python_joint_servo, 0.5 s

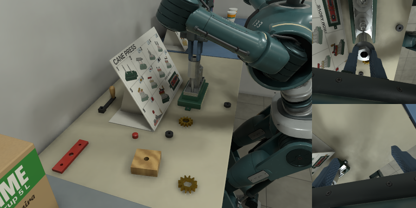R joints 115 73 -91 113 -73 108 -107, 371 -342 253, 0 0 -100, -50 -86 -1, 110. L joints 116 20 -96 115 115 -83 -13, 324 18 210, -1 0 -100, -97 26 1, 24. Torso joints 339. Base. Camera 157 903 570, 30 -78 -55, -94 -34 -2
right.servo_j([2.009, 1.275, -1.580, 1.971, -1.283, 1.889, -1.871])
right.gripper.move(0.110)
left.servo_j([2.031, 0.352, -1.667, 2.002, 2.002, -1.456, -0.226])
left.gripper.move(0.024)
torso.move(0.339)
base.move(0.000, 0.000, 0.000)

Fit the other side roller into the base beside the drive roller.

left.servo_j([1.949, 0.336, -1.771, 2.052, 1.871, -1.350, -0.184])
left.gripper.move(0.012)
